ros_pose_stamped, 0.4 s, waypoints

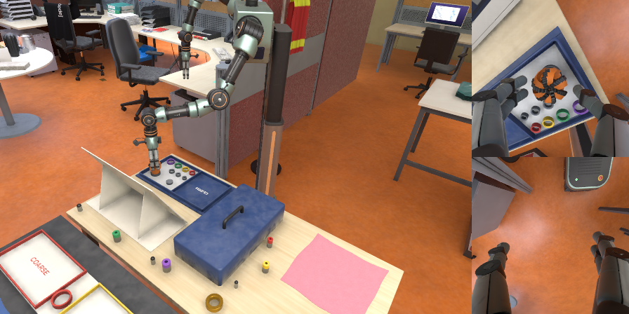R 420 -391 227, 0 0 -100, 0 100 0, 126, tips 0 -75 146, 12 74 147, -12 74 147. L 513 438 73, -2 4 -100, 21 -98 -4, 71, tips 0 45 145, 12 -44 146, -12 -44 146. Base. Camera 222 1743 966, -6 -83 -55, -100 5 4
right_pose: {position: {x: 0.4196, y: -0.3913, z: 0.2272}, orientation: {x: 0.000, y: -1.000, z: -0.001, w: 0.001}}
right_gripper: {position: 0.1261}
right_thumb: {thumb_x: 0.0000, thumb_y: -0.0749, thumb_z: 0.1456}
right_index: {index_x: 0.0115, index_y: 0.0736, index_z: 0.1467}
right_middle: {middle_x: -0.0115, middle_y: 0.0736, middle_z: 0.1467}
left_pose: {position: {x: 0.5132, y: 0.4383, z: 0.0730}, orientation: {x: -0.994, y: -0.106, z: 0.008, w: 0.021}}
left_gripper: {position: 0.0715}
left_thumb: {thumb_x: 0.0000, thumb_y: 0.0449, thumb_z: 0.1450}
left_index: {index_x: 0.0115, index_y: -0.0440, index_z: 0.1465}
left_middle: {middle_x: -0.0115, middle_y: -0.0435, middle_z: 0.1465}
base: {forward: 0.0000, left: 0.0000, turn_left: 0.000}

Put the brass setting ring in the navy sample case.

right_pose: {position: {x: 0.4191, y: -0.3914, z: 0.2272}, orientation: {x: 0.000, y: -1.000, z: -0.001, w: 0.001}}
left_pose: {position: {x: 0.4586, y: 0.4385, z: 0.1223}, orientation: {x: -0.994, y: -0.106, z: 0.009, w: 0.021}}
left_gripper: {position: 0.0721}
left_thumb: {thumb_x: 0.0000, thumb_y: 0.0451, thumb_z: 0.1450}
left_index: {index_x: 0.0115, index_y: -0.0444, index_z: 0.1464}
left_middle: {middle_x: -0.0115, middle_y: -0.0445, middle_z: 0.1465}
base: {forward: -0.0001, left: 0.0002, turn_left: 0.000}
